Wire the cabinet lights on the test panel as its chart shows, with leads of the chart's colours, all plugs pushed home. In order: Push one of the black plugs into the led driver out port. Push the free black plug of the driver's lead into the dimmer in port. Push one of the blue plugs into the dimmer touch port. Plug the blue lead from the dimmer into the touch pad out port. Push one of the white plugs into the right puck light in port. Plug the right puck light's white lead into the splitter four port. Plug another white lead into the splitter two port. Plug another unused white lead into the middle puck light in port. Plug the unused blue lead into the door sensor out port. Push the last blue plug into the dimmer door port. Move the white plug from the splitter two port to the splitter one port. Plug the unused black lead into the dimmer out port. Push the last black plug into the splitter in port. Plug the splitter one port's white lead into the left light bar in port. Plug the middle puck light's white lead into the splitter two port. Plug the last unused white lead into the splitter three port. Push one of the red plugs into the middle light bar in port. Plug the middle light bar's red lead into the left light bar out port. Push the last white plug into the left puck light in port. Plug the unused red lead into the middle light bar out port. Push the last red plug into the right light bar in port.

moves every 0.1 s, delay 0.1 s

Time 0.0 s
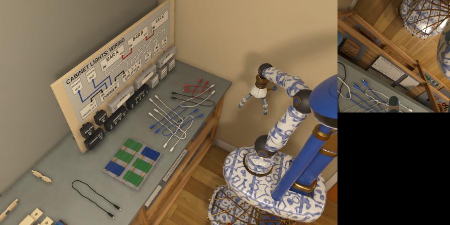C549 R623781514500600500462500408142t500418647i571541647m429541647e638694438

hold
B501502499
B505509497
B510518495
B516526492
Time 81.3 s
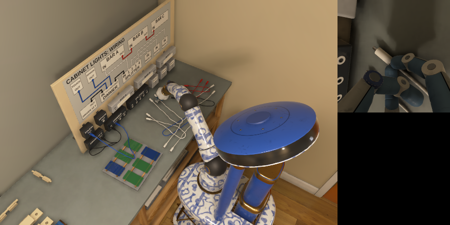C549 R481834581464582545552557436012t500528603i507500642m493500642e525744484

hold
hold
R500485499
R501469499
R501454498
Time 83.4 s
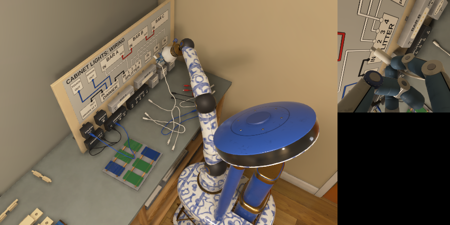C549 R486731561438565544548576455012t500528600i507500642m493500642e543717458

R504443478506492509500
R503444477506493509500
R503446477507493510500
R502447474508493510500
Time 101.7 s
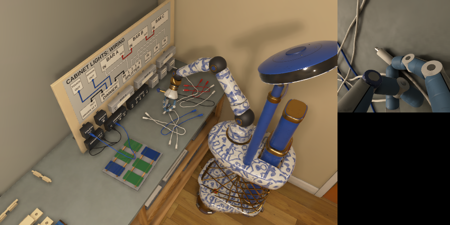C549 R495834552469582452544557569013t500528602i507500643m493500642e568733544

Rm511502495
hold
hold
hold
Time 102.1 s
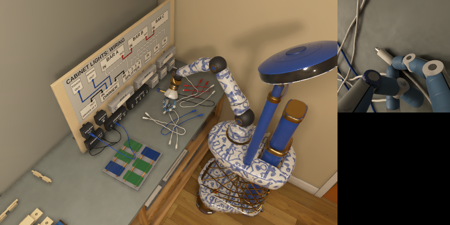C549 R495834552469582452544557569013t500528602i508502643m493503643e568733544

hold
hold
Rt500500499i489496494m510495494
Rt500500498i484493489m516493489
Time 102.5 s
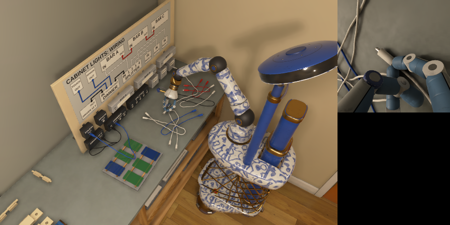C549 R495834552469582452544557569013t500528602i508502643m493502643e568733544

Ri484494489
Rm516496489
Ri484499490m516498490
Rt500500501
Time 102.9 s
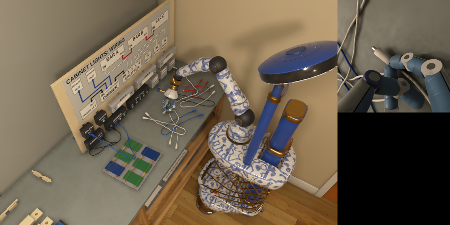C549 R495834552469582452544557569013t500528600i508499642m493499642e568733544

hold
hold
hold
R500485501
R500471502
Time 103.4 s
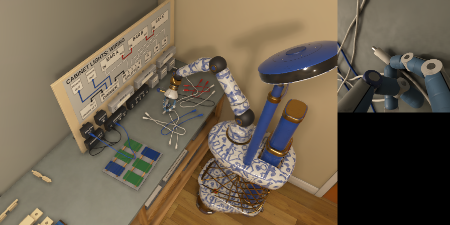C549 R495833552469582452544557569013t500528601i508499642m493499642e568732544

R499465504501504498500
R497468506502509495500
R496474507503516493500
R496481507503521492500
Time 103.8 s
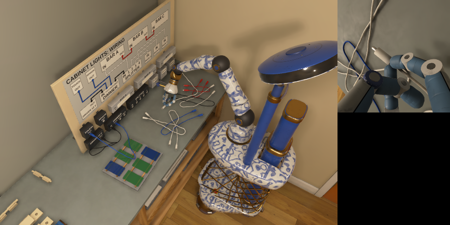C549 R495820554468584457553554566013t500528601i508499642m493499642e571726537

R495487507504526491500
R494490508505529491500
R495493508505530493500
R495495508504531495500
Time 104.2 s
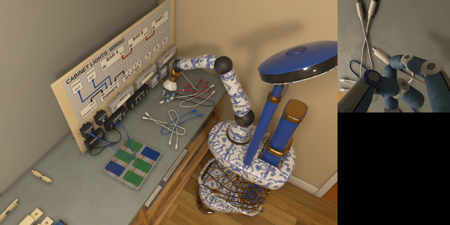C549 R492814558466590474580542542013t500528601i508499642m493499642e572722528

R494497508504531496500
R493499509504531498500
R493500510504531499500
R492502511504531501500
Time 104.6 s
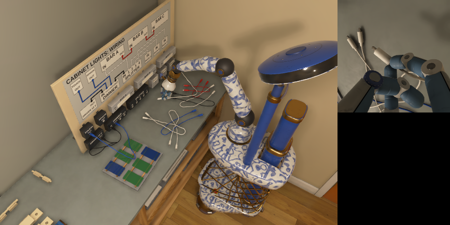C549 R490813563463593495593537503013t500528601i508499642m493499642e572719521

R491505511504531503500
R490507512504530504500
R488508514503527505500
R485511515502522505500e479510487
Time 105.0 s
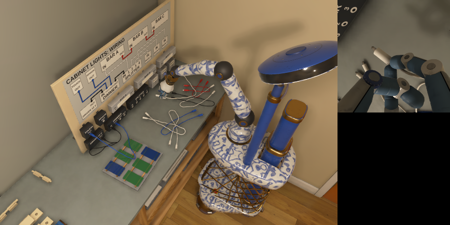C549 R486815568461591514586541470013t500528601i508499642m493499642e569720516

R482516518502514504500e472516491
R478519519502508502500e468522496
R478519518501504501500e471523502
R482517514e478520506
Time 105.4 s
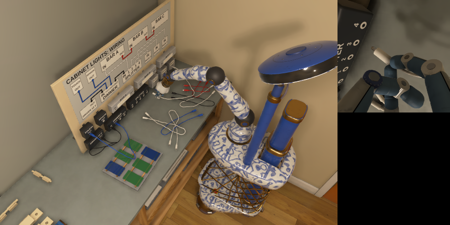C549 R478822576461589526574546451013t500528601i508499642m493499642e555729513

R489510508
hold
R500500500
hold
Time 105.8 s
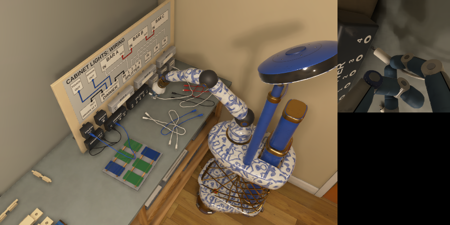C549 R474825579461588526574547451013t500528601i508499642m493499642e552732514

hold
hold
hold
hold
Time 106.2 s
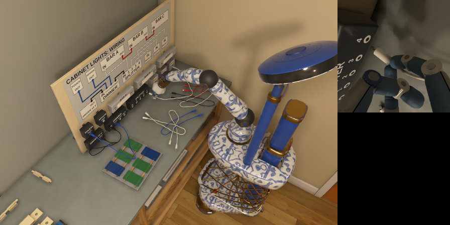C549 R474825579461588526574547451013t500528601i508499642m493499642e552732514

hold
hold
hold
R498500503499500498500
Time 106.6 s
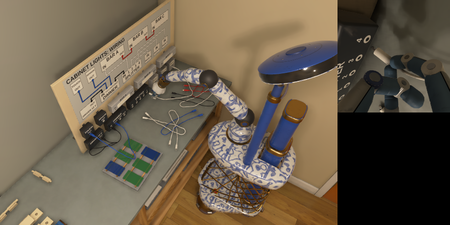C549 R474825579461588526574547451013t500528601i508499642m493499642e552732514

R496500505497500496500
R495500506497500496500
R496499505
R496500504500500499500
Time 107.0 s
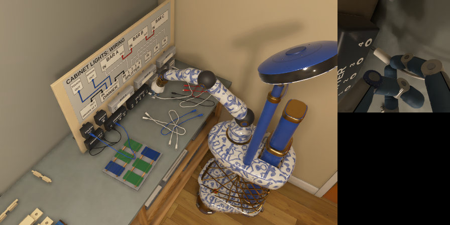C549 R473826581465591523576542450013t500528601i508499642m493499642e549734516

R496500503
R495500503
R494500503
R495499503
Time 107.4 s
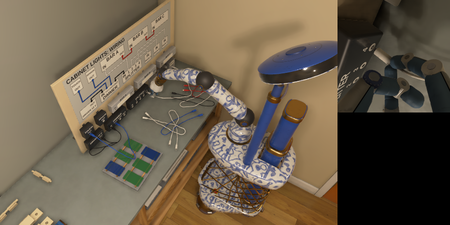C549 R471826582466591523576541450013t500528601i508500642m493500642e547737517

hold
hold
hold
R496499503
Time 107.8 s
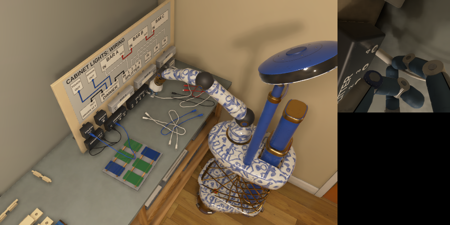C549 R470825583466591523576541450013t500528601i508501642m493501642e547737517

R493498504
R492498505
R491498506
R489499507t500500501
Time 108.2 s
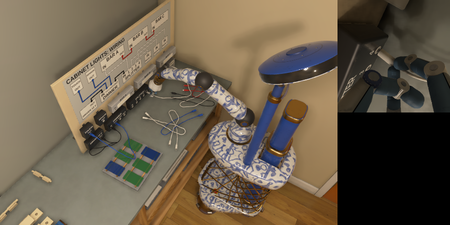C549 R469825583466591523576541450015t500528601i508505643m493505643e546739518

R489499508i484491489m516490489
R492499506t500500499
Ri484489488m516489488
R494500504m516488488
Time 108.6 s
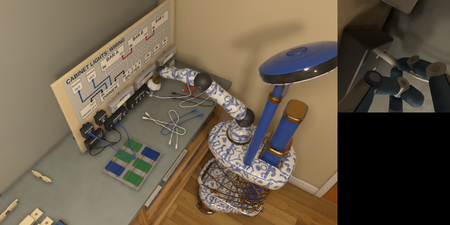C549 R467824585466592522576540450019t500528601i508509644m493509644e545740519

Ri484489488
Ri500499498m500499498
Rt500500501i508504499m492504499
hold
Rt500500502i509502499m491502499
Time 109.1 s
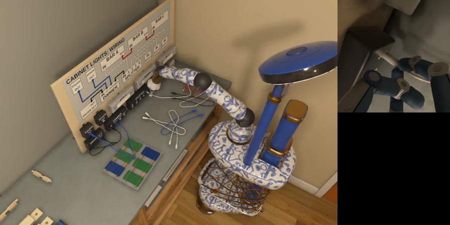C549 R466824585466591523576541450024t500528601i511511643m490512643e545741519

Ri504502500m493502500
Ri499498502m499498502
Rt500500498i496496502m503496502
Ri495495502m505494502
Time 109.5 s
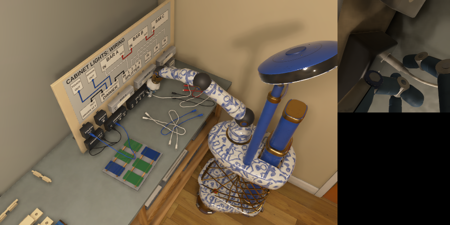C549 R466824586465591523576542450031t500528603i516513644m483513644e545741519

Ri498496502m503496502
hold
hold
Rt500500501
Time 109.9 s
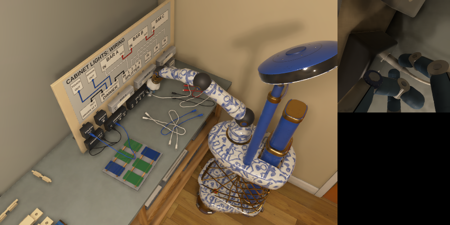C549 R466824586465591523576542450024t500528600i514508646m487508646e545741519

hold
R501498499t500500502
R508489494
R516478487
R521471480501498499500
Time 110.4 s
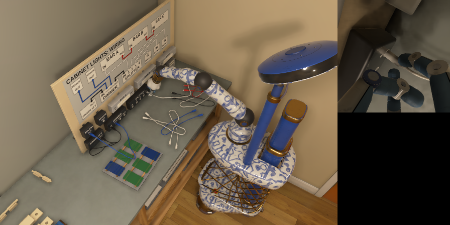C549 R469820583465591523576542450024t500528602i513508646m487508646e548736517

R520470477502494498500
R515476479505488496500
R510483483508481494500
R506488485511473492500
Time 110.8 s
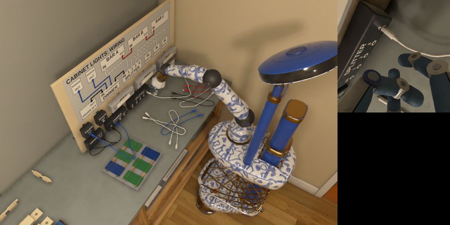C549 R475810575465591524583542463024t500528602i513508646m487508646e555728511

R505490485514468491500
R504491485515465491500
R503493486516463490500
R503495488516463489500
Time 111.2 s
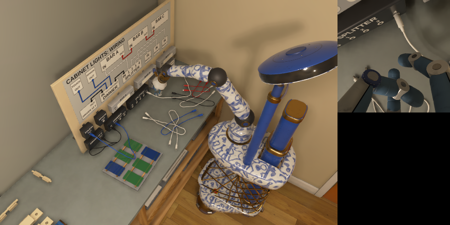C549 R477806568465590526593530521024t500528602i513508646m487508646e562722508

R502495488516463489500
R502496489516463489500
R502497490516463489500
R502497491515464489500
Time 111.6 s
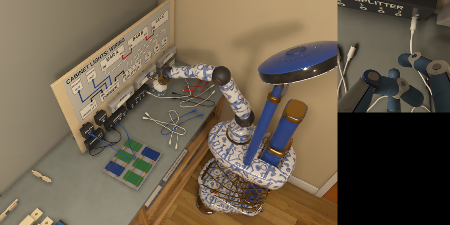C549 R478804563465589529570504571024t500528602i513508646m487508646e566720508

R502498490515464489500
R501499490516463488500
R501499491516463488500
R501499493516464488500
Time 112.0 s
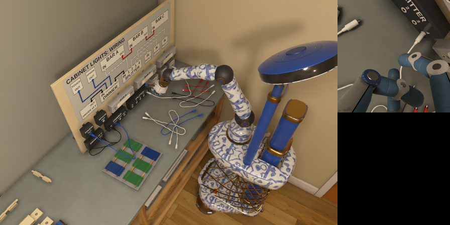C549 R478804559465589530522476595024t500528602i513508646m487508646e569718508

R501499493516464488500
R501499492516464487500
R501500493516464487500
R500500493516464487500
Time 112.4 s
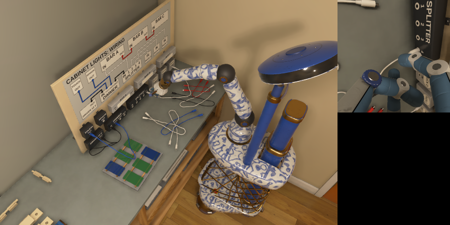C549 R478804556465588533466456583024t500528602i513508646m487508646e571718509

R500500493516464487500
R500500493517464486500
R500501494517464486500
R499501495516465486500
